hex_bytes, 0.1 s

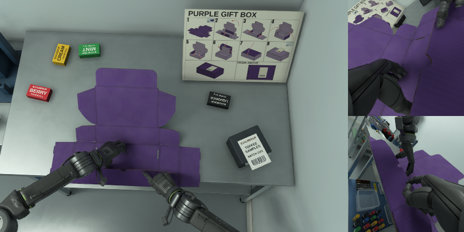R -55 1271 209, -18 96 21, -63 -28 73, 0, tips 27 66 79, 24 96 101, 5 34 54, -8 32 49, -19 32 46. L -210 1296 309, 0 100 1, -68 1 -73, 70, tips 13 2 104, 18 -81 105, 4 -81 104, -11 -81 102, -23 -81 89. Base. Camera 2160, 0 94 34, 100 -1 0

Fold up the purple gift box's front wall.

800800800800800800FF4800800800800800800800800800800800800800800800800800800800800800150800800800800800800800800800800800800800800800800800800
